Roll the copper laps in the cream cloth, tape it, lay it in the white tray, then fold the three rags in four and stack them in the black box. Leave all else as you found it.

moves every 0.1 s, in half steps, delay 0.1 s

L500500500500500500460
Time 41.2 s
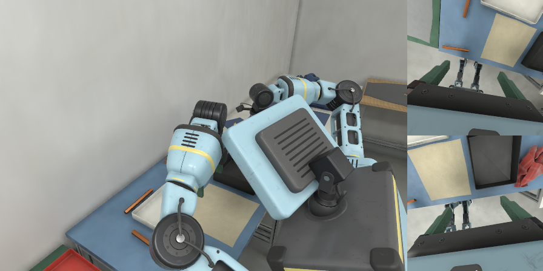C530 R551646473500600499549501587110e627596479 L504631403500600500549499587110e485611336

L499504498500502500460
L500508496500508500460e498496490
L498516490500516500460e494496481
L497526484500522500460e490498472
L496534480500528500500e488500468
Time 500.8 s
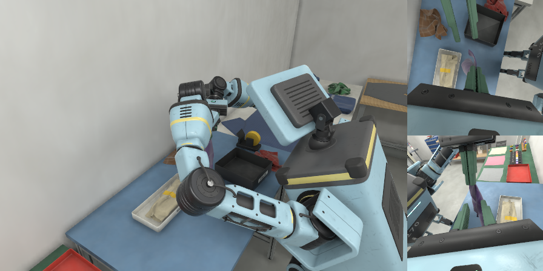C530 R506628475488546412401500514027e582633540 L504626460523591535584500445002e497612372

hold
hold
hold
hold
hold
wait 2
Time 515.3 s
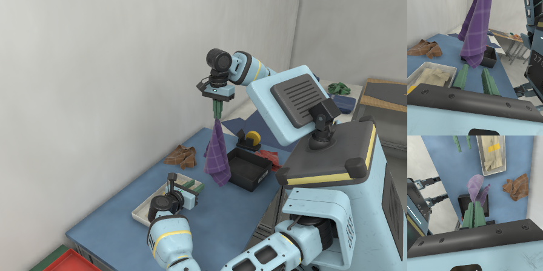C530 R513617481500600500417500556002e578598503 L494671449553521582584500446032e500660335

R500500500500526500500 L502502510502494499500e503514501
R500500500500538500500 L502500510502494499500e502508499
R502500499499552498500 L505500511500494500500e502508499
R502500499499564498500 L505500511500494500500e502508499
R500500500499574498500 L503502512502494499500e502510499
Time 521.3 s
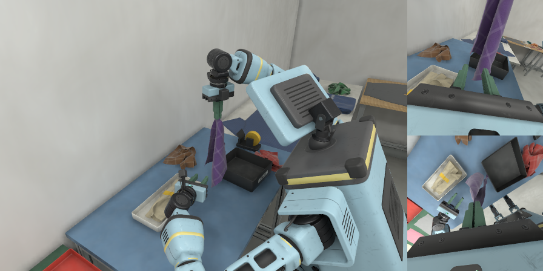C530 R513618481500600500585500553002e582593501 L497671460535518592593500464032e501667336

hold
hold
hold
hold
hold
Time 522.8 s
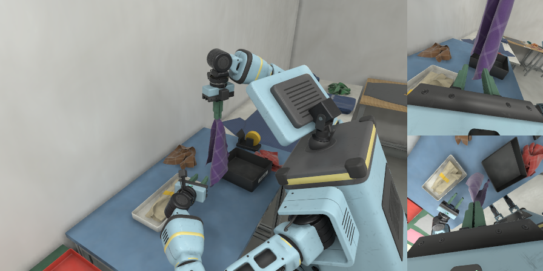C530 R513618481500600500585500553002e582593501 L497671460535518592593500464032e501667336

hold
hold
hold
hold
hold
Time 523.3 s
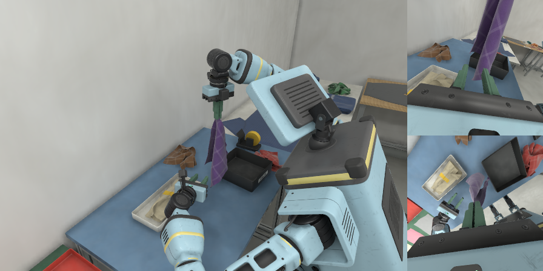C530 R513618481500600500585500553002e582593501 L497671460535518592593500464032e501667336

hold
hold
hold
hold
hold
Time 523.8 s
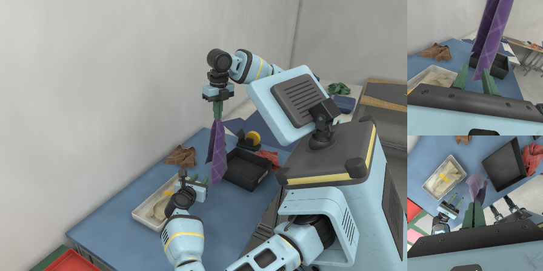C530 R513618481500600500585500553002e582593501 L497671460535518592593500464032e501667336

hold
hold
hold
hold
hold
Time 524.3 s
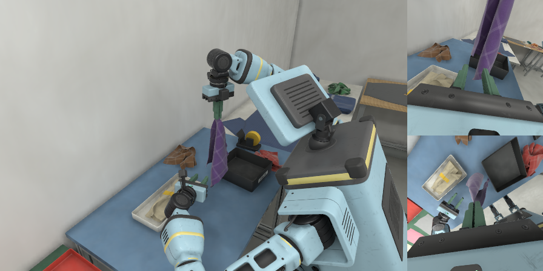C530 R513618481500600500585500553002e582593501 L497671460535518592593500464032e501667336

hold
hold
hold
L502498506500498500493
L505498511500496500500
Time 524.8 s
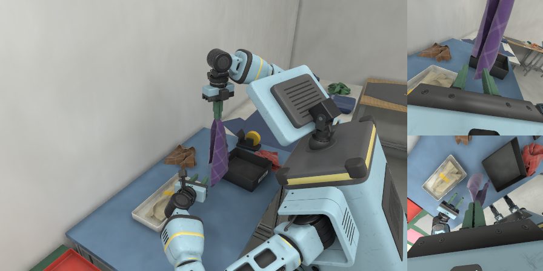C530 R513618481500600500585500553002e582593501 L497671460535518592593500464031e501667336

L507496521500490500497
L508496529500486500500
L512496534500486500500
L512496534500484500500
L510496533500484500500
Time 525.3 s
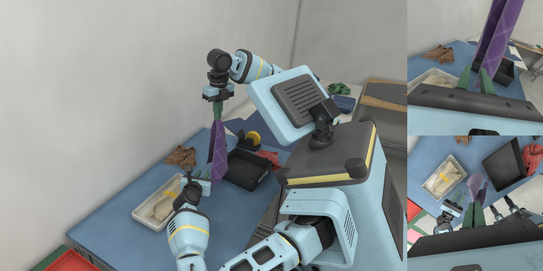C530 R513618481500600500585500553002e582593501 L499670467525518595597500474022e500665338

L509496531500486500500e484460518
L508496523500490500500
L506496513500494500500
L502500506500496500500
R500500500
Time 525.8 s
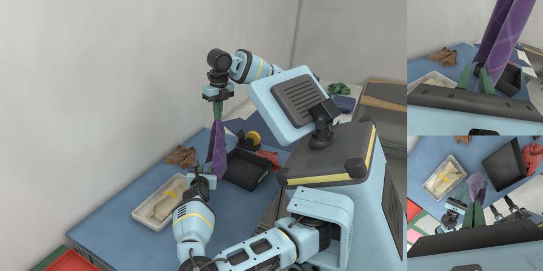C530 R513617481500600500585500553002e582593501 L502669473516517597599500484022e496657342

hold
hold
hold
hold
hold
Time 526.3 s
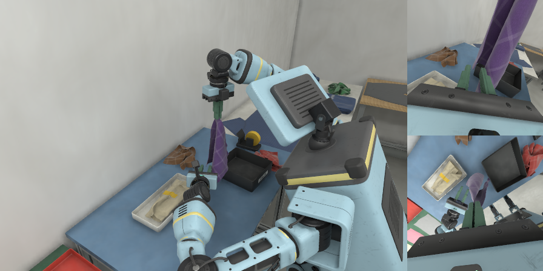C530 R513618481500600500585500553002e582593501 L502669473515517597599500484022e496656343

hold
hold
hold
hold
hold
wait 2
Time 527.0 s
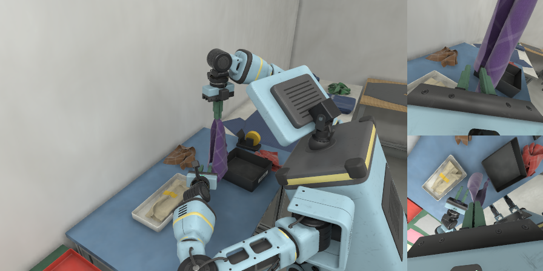C530 R513618481500600500585500553002e582593501 L502669473515517597599500484022e496656343

hold
hold
hold
hold
hold
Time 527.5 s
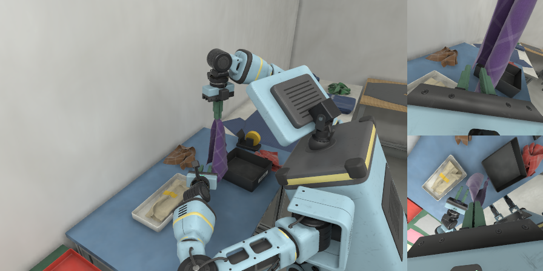C530 R513618481500600500585500553002e582593501 L501669473515517597599500484022e496656343

hold
hold
hold
hold
hold
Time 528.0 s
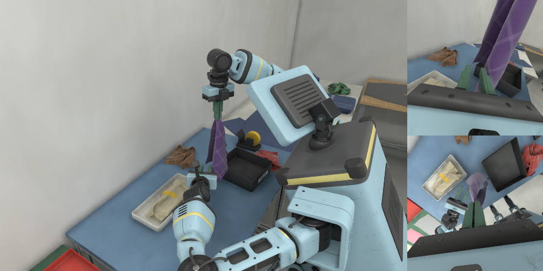C530 R513618481500600500585500553002e582593501 L502669473515517597599500484022e496656343

hold
hold
hold
hold
hold
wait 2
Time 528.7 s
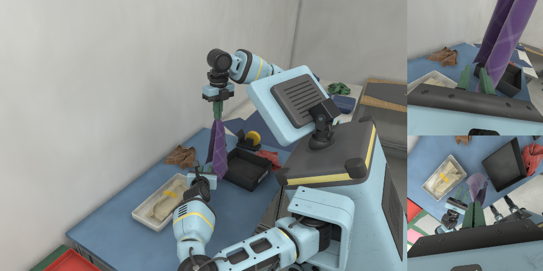C530 R513618481500600500585500553002e582593501 L502669473515517597599500484022e496656343

hold
hold
hold
hold
hold
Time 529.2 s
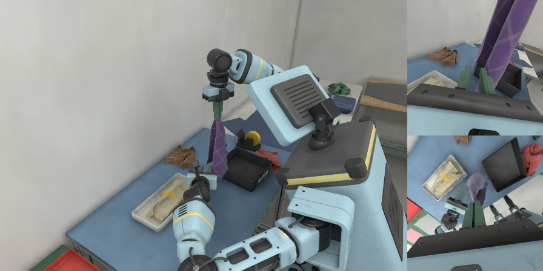C530 R513618481500600500585500553002e582593501 L502669473515517597599500484022e496656343

hold
hold
hold
hold
hold
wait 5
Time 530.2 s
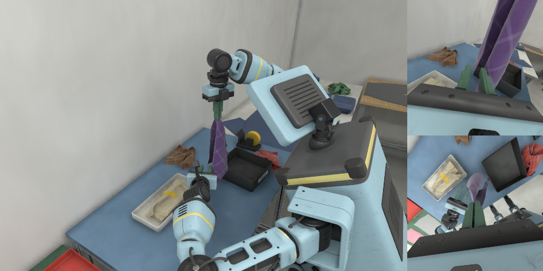C530 R513618481500600500585500553002e582593501 L502669473515517597599500484022e496656343

hold
hold
hold
hold
hold
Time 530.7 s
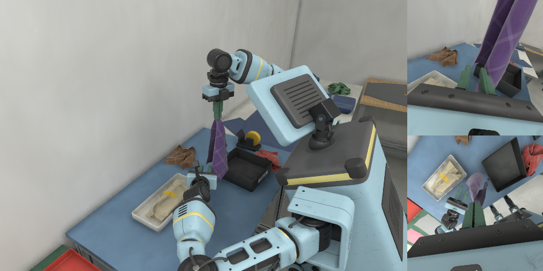C530 R513618481500600500585500553002e582593501 L502669473515517597599500484022e496656343

hold
hold
hold
hold
hold
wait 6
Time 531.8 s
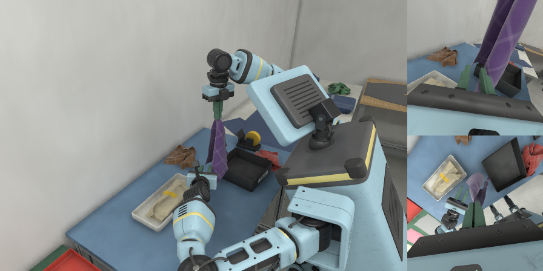C530 R513618481500600500585500553002e582593501 L502669473515517597599500484022e496656343

hold
hold
hold
hold
hold
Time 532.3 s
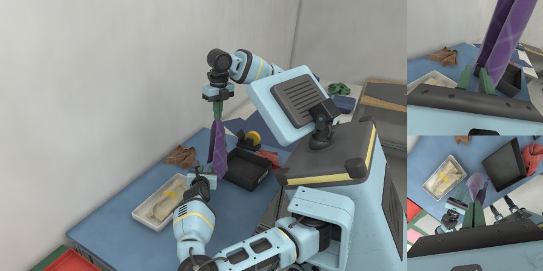C530 R513618481500600500585500553002e582593501 L502669473515517597599500484022e496656343

hold
hold
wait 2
L497502503500500500503
L497504508
L497506514
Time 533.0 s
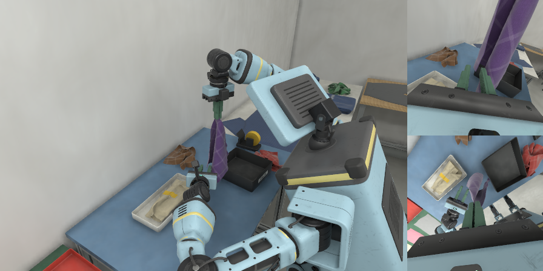C530 R513618481500600500585500553002e582593501 L501670474515517597599500484025e496656343

L500508520
L501508523
L501506523
L502504519
L501504513
